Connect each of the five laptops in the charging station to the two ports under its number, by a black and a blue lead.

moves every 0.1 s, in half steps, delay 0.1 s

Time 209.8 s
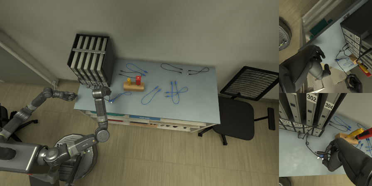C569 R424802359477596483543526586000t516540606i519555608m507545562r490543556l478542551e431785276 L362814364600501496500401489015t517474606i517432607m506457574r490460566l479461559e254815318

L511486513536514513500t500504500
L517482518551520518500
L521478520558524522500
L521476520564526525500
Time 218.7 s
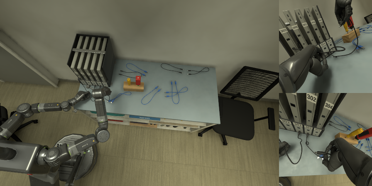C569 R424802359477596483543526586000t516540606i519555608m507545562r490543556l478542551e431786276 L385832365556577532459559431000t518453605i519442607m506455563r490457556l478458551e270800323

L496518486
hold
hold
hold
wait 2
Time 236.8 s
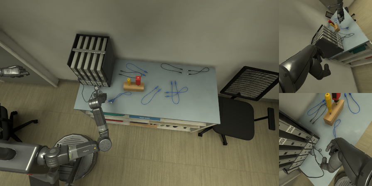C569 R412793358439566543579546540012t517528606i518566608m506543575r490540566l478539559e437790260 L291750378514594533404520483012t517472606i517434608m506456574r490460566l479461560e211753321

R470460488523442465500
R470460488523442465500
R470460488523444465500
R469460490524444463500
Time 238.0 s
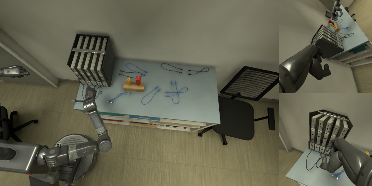C569 R396773351463591520495477597012t517528606i518566608m506543575r490540566l478539559e437786262 L291750378514593533404520483012t517472606i517434608m506456574r490460566l479461560e211753321

R476472490516460474500
R484482492511474483500
R491490495
R496496498501496498500
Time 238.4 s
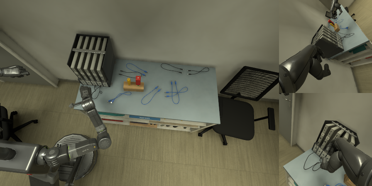C569 R394770350471593521474471592012t517528606i518566608m506543575r490540566l478539559e436786266 L291750378514593533404520483012t517472606i517434608m506456574r490460566l479461560e211753321

L499498497
hold
hold
hold
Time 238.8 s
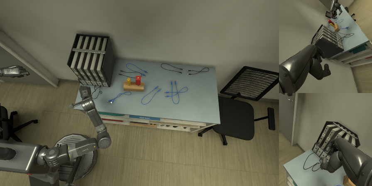C569 R393770350471593521473471592012t517528606i518566608m506543575r490540566l478539559e436786266 L291750378514593533404520483012t517472606i517434608m506456574r490460566l479461560e211753321

B500498500
B500494502
B500487503
B500479505
B500471507
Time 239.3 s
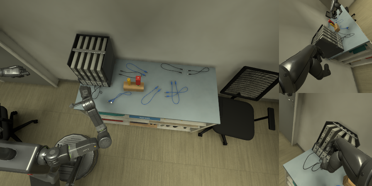C569 R396770351471593520472471592012t517528606i518566608m506543575r490540566l478539559e440786267 L293750378514593533404521482012t517472606i517434608m506456574r490460566l479461560e215753320

R506500497 B500464509
B500459510
B500454511
B500448513
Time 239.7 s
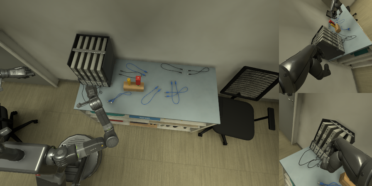C569 R410770352470593520469471591012t517528606i518566608m506543575r490540566l478539559e456786269 L307750376513593533404520479012t517472606i517434608m506456574r490460566l479461560e229753315

B500442514
B500440515
B500435515
B500433516
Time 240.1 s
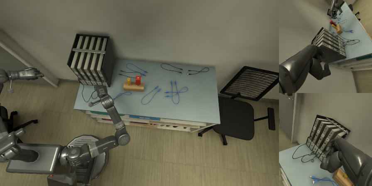C569 R430770354469593518466471589012t517528606i518566608m506543575r490540566l478539559e479786273 L325750373511593534405520475012t517472606i517434608m506456574r490460566l479461560e251753310

B500431517
B501431517
B501431517
B501430517
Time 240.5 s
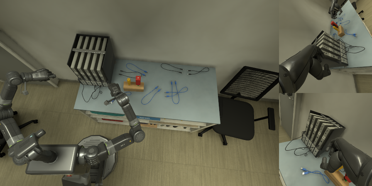C569 R450770357468593517462471588012t517528606i518566608m506543575r490540566l478539559e506786279 L345750372510593534406520471012t517472606i517434608m506456574r490460566l479461560e276753305

B500432517
B500434516
B500437515
B500440515
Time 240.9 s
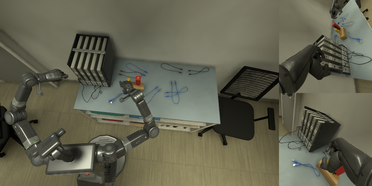C569 R472770361467593515458471586012t517528606i518566608m506543575r490540566l478539559e531786286 L366750371508593535408520467012t517472606i517434608m506456574r490460566l479461560e300753301

B500444514
B500449512
B500454511
B500462509
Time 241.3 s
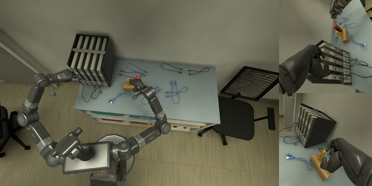C569 R492770366467593514454471584012t517528606i518566608m506543575r490540566l478539559e550786293 L385750372507594535409520463012t517472606i517434608m506456574r490460566l479461560e319753299

B500468508
B500475506
B500481505
B500488503
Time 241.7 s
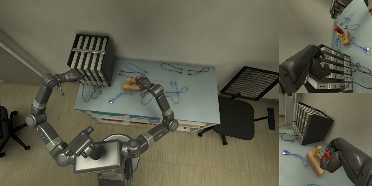C569 R499770368467593513453471583012t517528606i518566608m506543575r490540566l478539559e560786297 L393750372506593535410520461012t517472606i517434608m506456574r490460566l479461560e329753298

B500494502
B499495501
B497490503
B495482505
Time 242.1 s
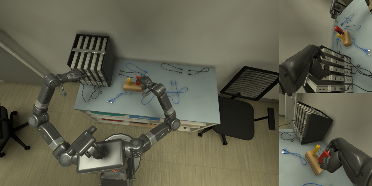C569 R501770369467593513452471583012t517528606i518566608m506543575r490540566l478539559e563786297 L394750372506594535410521461012t517472606i517434608m506456574r490460566l479461560e332753297

B494473507
B492466508
B491459510
B489453511
